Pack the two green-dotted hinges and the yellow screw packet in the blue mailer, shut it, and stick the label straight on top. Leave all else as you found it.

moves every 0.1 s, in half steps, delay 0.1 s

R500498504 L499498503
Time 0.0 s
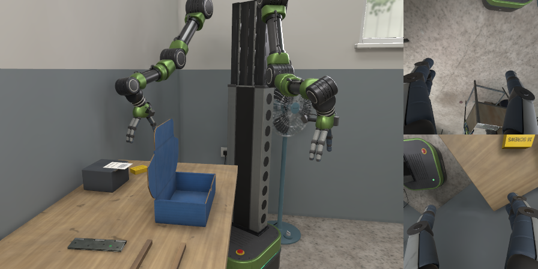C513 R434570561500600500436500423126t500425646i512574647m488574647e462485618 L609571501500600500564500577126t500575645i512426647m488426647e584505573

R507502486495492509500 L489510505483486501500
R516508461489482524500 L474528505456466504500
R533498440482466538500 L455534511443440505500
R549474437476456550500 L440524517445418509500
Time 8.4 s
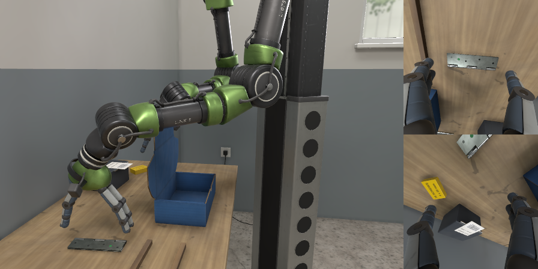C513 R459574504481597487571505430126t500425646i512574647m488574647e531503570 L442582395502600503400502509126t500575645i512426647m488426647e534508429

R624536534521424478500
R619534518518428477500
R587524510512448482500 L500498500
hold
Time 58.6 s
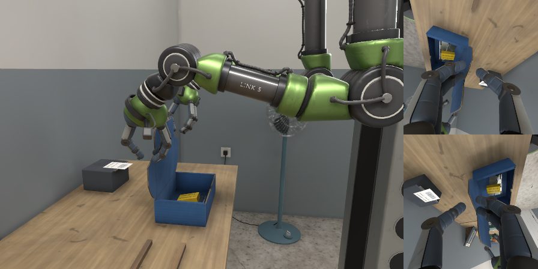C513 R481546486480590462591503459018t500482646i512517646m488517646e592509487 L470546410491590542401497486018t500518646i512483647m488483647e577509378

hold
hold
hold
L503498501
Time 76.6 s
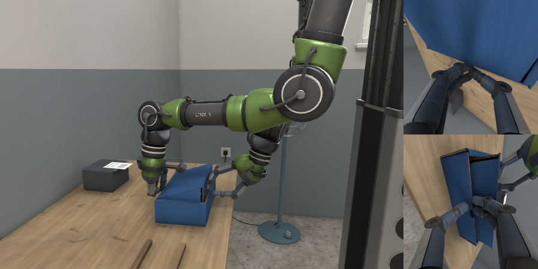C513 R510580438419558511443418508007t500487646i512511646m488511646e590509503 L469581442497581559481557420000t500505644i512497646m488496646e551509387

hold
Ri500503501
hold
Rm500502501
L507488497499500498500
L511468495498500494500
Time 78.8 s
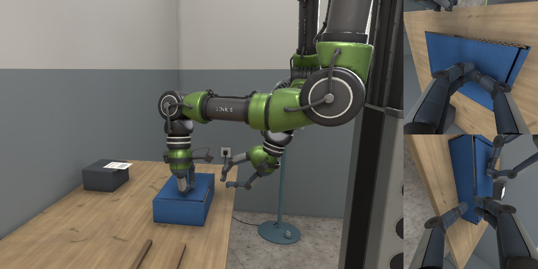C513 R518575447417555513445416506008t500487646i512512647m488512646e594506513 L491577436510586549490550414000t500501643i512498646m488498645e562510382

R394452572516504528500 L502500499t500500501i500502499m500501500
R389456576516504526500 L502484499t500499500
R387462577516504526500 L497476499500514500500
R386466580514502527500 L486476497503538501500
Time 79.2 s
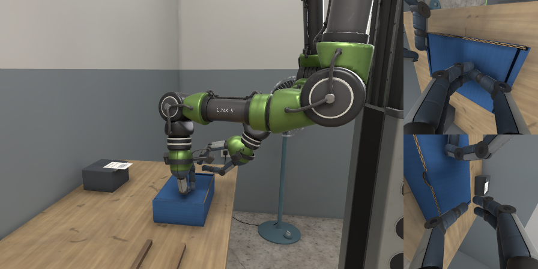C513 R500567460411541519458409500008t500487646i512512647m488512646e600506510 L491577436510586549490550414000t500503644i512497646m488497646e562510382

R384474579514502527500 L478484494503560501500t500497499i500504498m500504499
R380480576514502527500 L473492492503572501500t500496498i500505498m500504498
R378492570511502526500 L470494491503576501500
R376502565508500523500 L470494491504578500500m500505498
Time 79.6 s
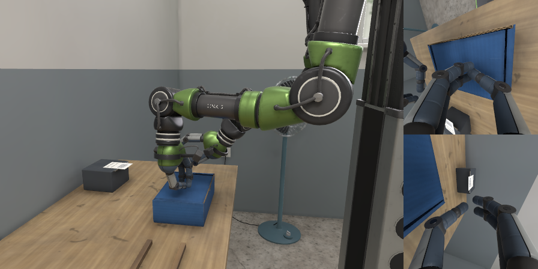C513 R480562473406526522472404493008t500487646i512512647m488512646e601507501 L488574435526586545462552423000t500503644i512497646m488497646e557510384

R374522552501500522500 L471494493504578500500t500495497i500506497
R375544534494500522500 L473494492503578501500t500499500i500502499m500502499
R382566514486500519500 L473494494503578503500t500501501i500501500m500501500
R393584499481496517500 L473494494503576503500t500501501m500500499
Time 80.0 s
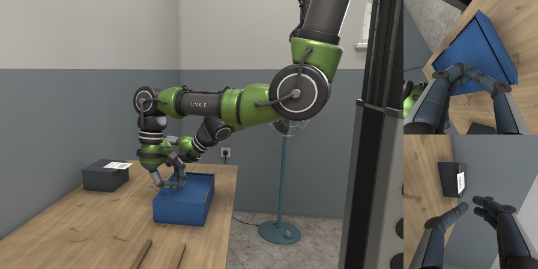C513 R459567481403513523485401493008t500487646i512512647m488512646e590510492 L483574433543585531432553449000t500503644i512497646m488497646e549508387

R416578493483496512500 L479496496503564501500t500501501i500500499m500499500
R451552493487496506500 L488498497t500501500i500500499
Lm500501500
R498534494 Li500501500
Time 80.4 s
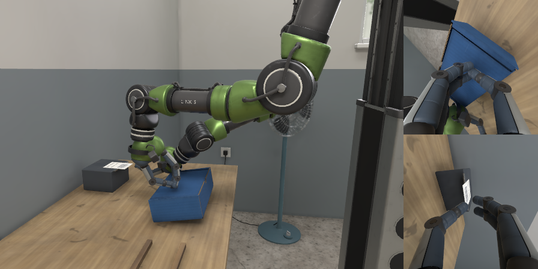C513 R446574481403513521487401502008t500487646i512512647m488512646e572509487 L480573433551585516419553474000t500503644i512496646m488496646e543506391

hold
hold
Li500501499
L500498500
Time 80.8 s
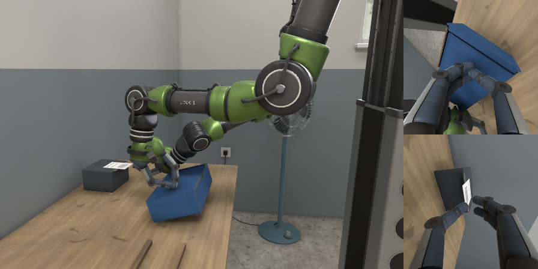C513 R444574481403514522487401503008t500487646i512512647m488512646e571509487 L480573432551585516419553475000t500504644i512497646m488497646e543506391

hold
L497496499500502500500
L497498499
hold
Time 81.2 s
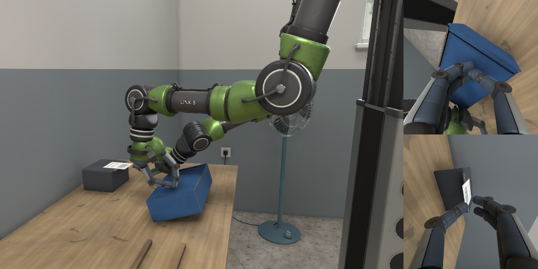C513 R445574481403514521487401503008t500487646i512512647m488512646e570509486 L480573432551585515419553475000t500504644i512497646m488497646e542506391

hold
R517530488501496508500t500496500i500504500m500504501
R520530487501496506500t500493500i500507500m500507501
R525530487501496502500m500506500 Lm500500499
R525526487501496502500 Lt500501500
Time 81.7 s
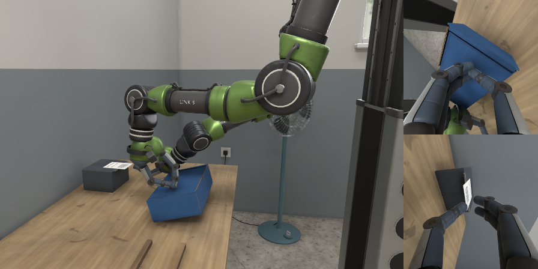C513 R445575481404515521485401503014t500484646i512515647m488515647e571509487 L480573432551585515419553476000t500504644i512497646m488497646e542506391

R523524488500496500500
R517518488500498500500
R512512493499500498500
R512506497502504495500
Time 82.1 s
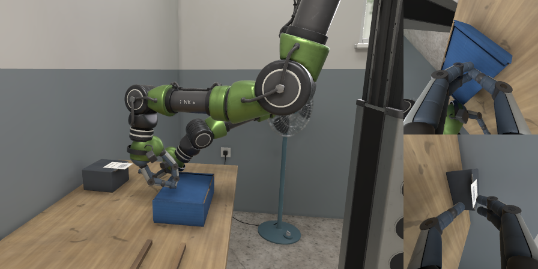C513 R449577479404523518477403505022t500480646i512519647m488519646e574510487 L480573433551585515419553476000t500504644i512497646m488496646e542507391

R511500504501506493500 Li500499500
R507498501499504487500 Li500499500
R496496502497502484500 Li500501500
R487494501497502482500 Li500501500
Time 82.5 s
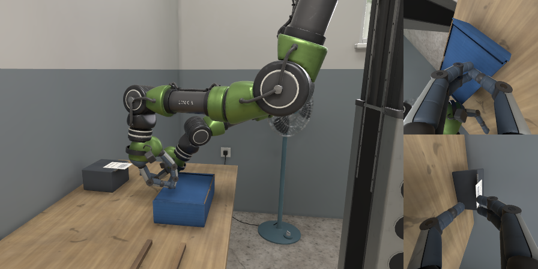C513 R450578479407531519470405505022t500480646i512519647m488519646e574510487 L479573432551585515419553475000t500504644i512496646m488496646e543507391

R477496503495500485500
R476496504497500488500
R482498503
Lm500499500
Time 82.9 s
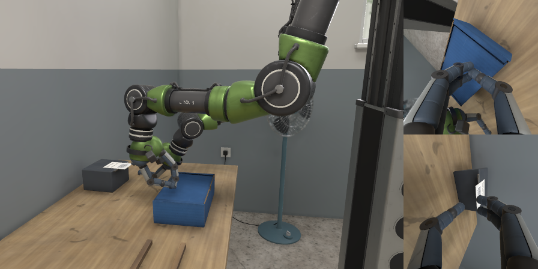C513 R446578480410540518460408508022t500480646i512519647m488519646e569509486 L479573432551585515419553476000t500504644i512496646m488496645e543507391

hold
hold
hold
hold
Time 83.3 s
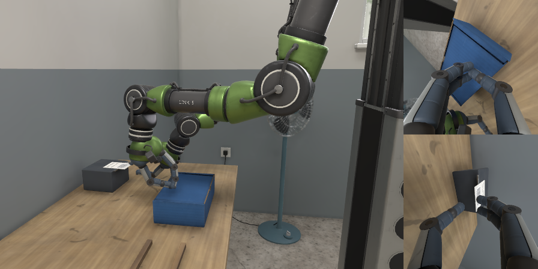C513 R446578480411541518460409508022t500480646i512519647m488519646e568509486 L479573432551585515419553476000t500504644i512496646m488496645e543507391

R502500499
hold
hold
hold
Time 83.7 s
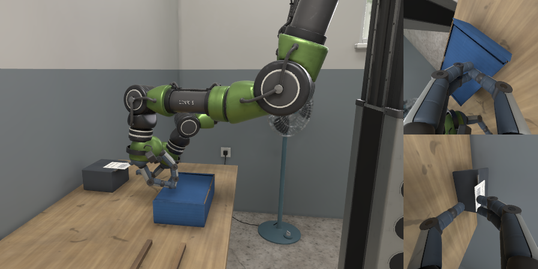C513 R446578480411541518460409508022t500480646i512519647m488519646e568509486 L479573432551585515419553476000t500504644i512496646m488496646e543507391

R498498501500500504500 Li500500499
R490500502500500509500 Li500500499
R480502504503500516500 Li500499500
R473502507504500524500 Li500500501
R468502507506500530500
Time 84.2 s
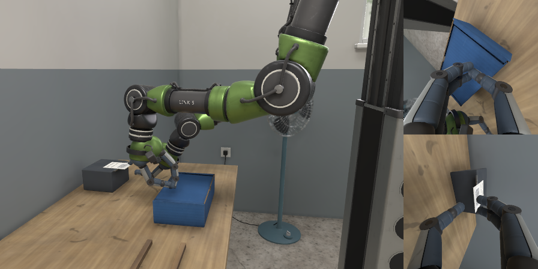C513 R444578480409537518464407508022t500480646i512519647m488519646e568509486 L479573432551585515419553476000t500504643i512496646m488496646e543507391

R470502506507500532500 Li500501500
R474502505506500528500
R477502503503500523500 Lm500501500
R486500502502500514500
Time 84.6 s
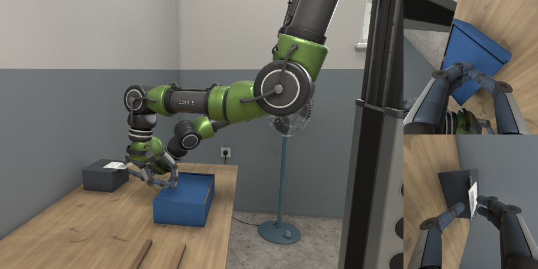C513 R438578482404520520480402504022t500480646i512519647m488519646e563508486 L479573432551585515419553476000t500504643i512496646m488496646e543507391

hold
Lt500501500
hold
hold
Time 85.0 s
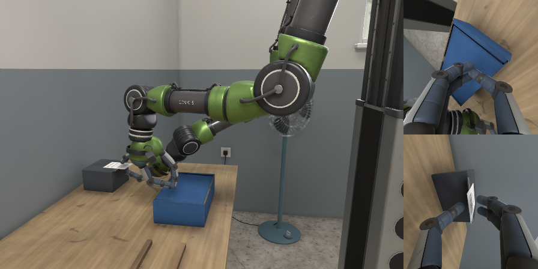C513 R436578482403514520486401503022t500480646i512519647m488519646e561508485 L479573432551585515419553476000t500504643i512496646m488497646e543507391

Rt500505500i500494500m500496500
hold
Rt500505500i500494500m500495500
Rt500505500i500494500m500495500
Rt500505500i500494500m500495500
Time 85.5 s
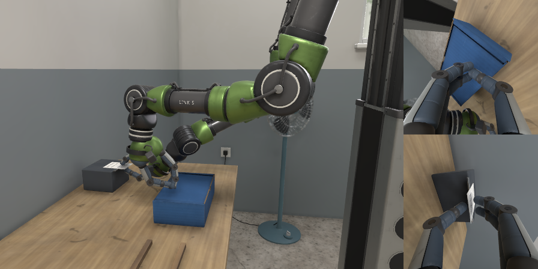C513 R436578482403514520486401503012t500485646i512513647m488515646e561508485 L479573432551585515419553476000t500505643i512496646m488497646e543507391

Rt500505500i500494499m500495500
Rt500506500i500494499m500495500
Rt500506500m500495500
Ri500499500m500495500
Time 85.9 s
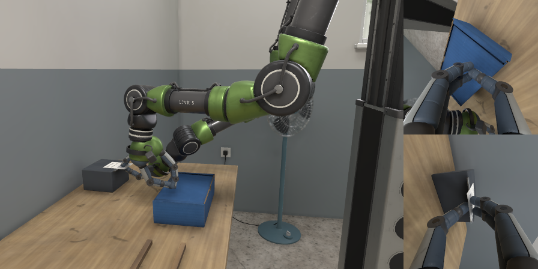C513 R436578482403514520486401503000t500491646i512507647m488509647e561508485 L479573432551585515419553476000t500505643i512496646m488497646e543507391

Rt500503499i500497499m500499500
Rt500506496i500494497m500496497
Rt500510494i500491496m500493496
Rt500511494i500490496
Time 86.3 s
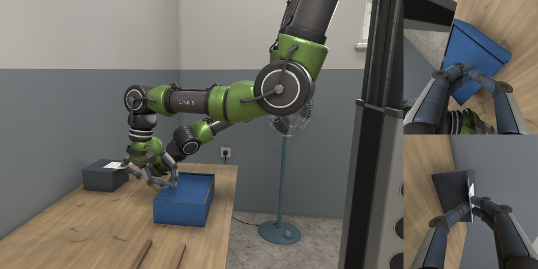C513 R436578482403514520486401503000t500493646i512507647m488508646e561508485 L479573432551585515419553476000t500505643i512496646m488497646e543507391

Rt500510495m500493497
hold
hold
R514496498500500496500
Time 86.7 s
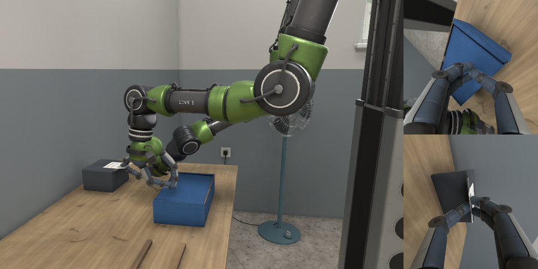C513 R436578482403514520487401503000t500493645i512506647m488507646e561508485 L479573432551585515419553476000t500505643i512496646m488497646e543507391

R524490496499500494500
R536482493499500492500
R540470491499500494500t500509496
R540458491498500496500
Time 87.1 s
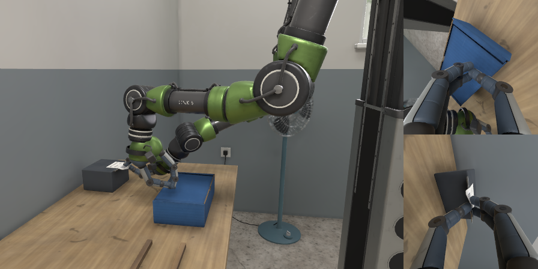C513 R440577481404517520483402503000t500494644i512506647m488507646e565509486 L479573432551585515419553476000t500505643i512496646m488497646e543507391

R547452488498500496500
R572454475497498493500
R598460460496496486500 Li500501499
R620466446497494482500
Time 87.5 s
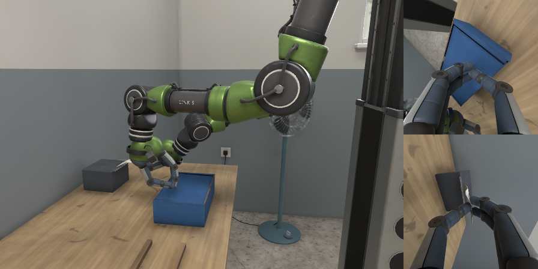C513 R449569479404522519479402505000t500494644i512506647m488507646e576510488 L479573432551585515419553476000t500505643i512497646m488497646e543507391

R628470438496494480500
R627474430497496482500 Li500501500
R621478421497498482500
R616482415498498481500
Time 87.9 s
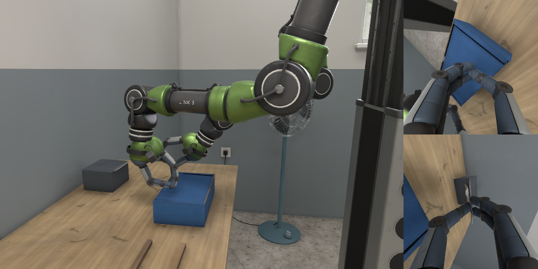C513 R470565468407533516468406506000t500494644i512506647m488507646e592509493 L479573432551585515419553476000t500505643i512497646m488497646e543507391

R611488410498498481500
R605498404497496477500
R596506404496496476500
R567506427497496482500
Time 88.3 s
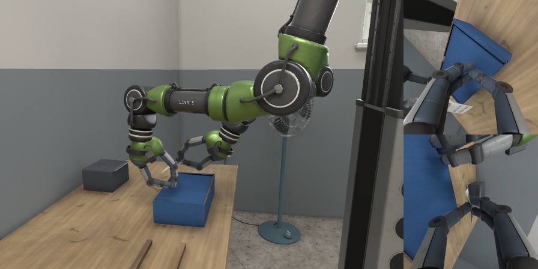C513 R488563453411544514457410507000t500494644i512506647m488507646e596508501 L479573432551585515419553476000t500505643i512497646m488497646e542506391

R534504459
Rt500508497i500490495m500493497
R502500495499500498500
R502500499
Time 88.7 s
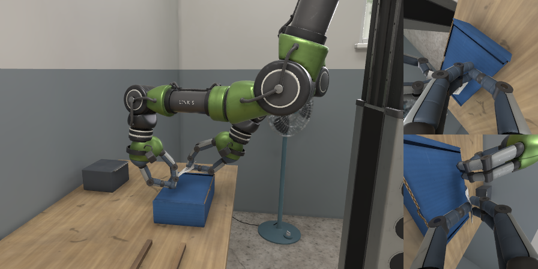C513 R495564446414549512451413507000t500494645i512506647m488507646e593508502 L479573432551585515419553476000t500505643i512497646m488497646e542506391

hold
R502510499499500498500
R502526499500500496500
R504538498500500491500
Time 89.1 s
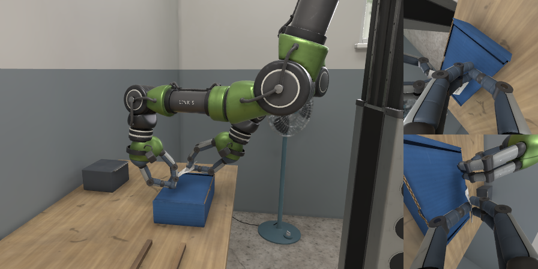C513 R495565446414550512450414508000t500494645i512506646m488507646e593508501 L479573432551585515419553476000t500505643i512497646m488497646e542506391

R508538499498500486500
R510532498498500479500
R510526498495500474500
R508522499495500474500
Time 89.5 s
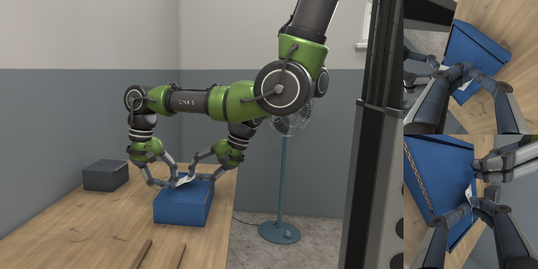C513 R496572445419558512443418508000t500494645i512506646m488507646e592509500 L479573432551585515419553476000t500505643i512497646m488497646e542506391

R506518499497500477500
R504512498497500484500
hold
hold
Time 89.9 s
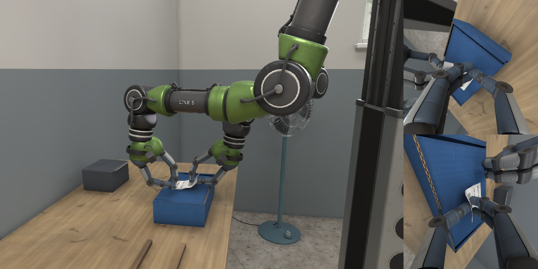C513 R496575445427568510433426510000t500494645i512506646m488507646e590509497 L479573432551585515419553476000t500505643i512497646m488497646e542506391

hold
hold
L505500522
L508502543
L508504560
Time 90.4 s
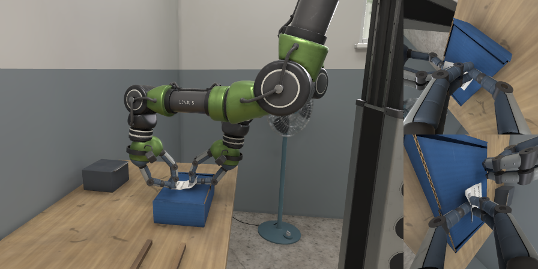C513 R496575445428568510433427510000t500494645i512506646m488507646e590509496 L479573433551585515419553475000t500505643i512497646m488497646e542506391

L509506561
L509512555
L509516546
L508520529
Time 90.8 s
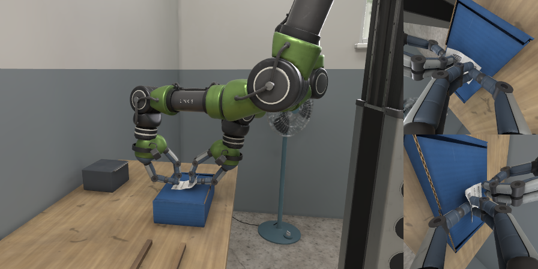C513 R496575445428568510433427510000t500494645i512506646m488507646e590509496 L481574443551585515419553476000t500505643i512497646m488497646e540505395

L506522513
L503522503
L503522501
Lt500494497i500508496m500507497
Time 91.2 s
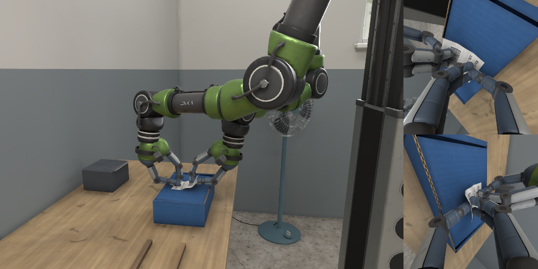C513 R496575445428568510433427510000t500494645i512506646m488507646e590509496 L481578447551585515419553476000t500503642i512496646m488496646e539504397

Lm500508497
L506516499t500499500i500507498m500506498
Lt500501502i500505499m500504500
hold
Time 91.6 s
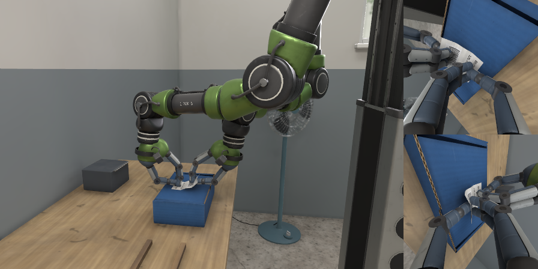C513 R497575445428568510433427510000t500494645i512506646m488507646e590509496 L481578447551585516419553476000t500501642i512496646m488495646e538504397

Lt500501501m500504499
R500498500t500504499i500495498m500496499 Lt500501501
R496494502t500499500i500499500m500499500 Lt500500501i500506498m500505499
R496492502t500498500i500502500m500502500
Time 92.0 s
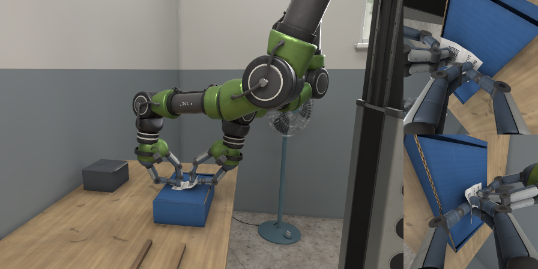C513 R497575445428568510433427510000t500493645i512506647m488507646e590509496 L481578447551585516419553476000t500500642i512495647m488495646e538504397

R494492502t500497500i500503500m500503500
Rt500496500i500504500m500505500
R501498502t500493500i500507500m500506500
R504500500t500493500
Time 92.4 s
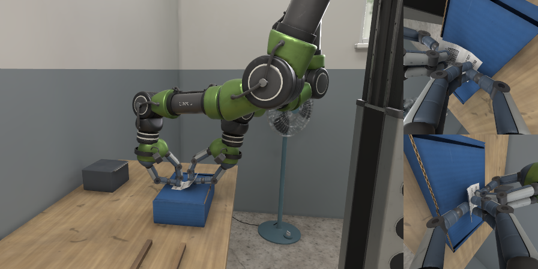C513 R496574445428568510433427510003t500490645i512509647m488510646e589509496 L481578447551585516419553476000t500500643i512495647m488494647e538504397

R506500499t500494500
R506500499t500496500
R509498500
R509498500
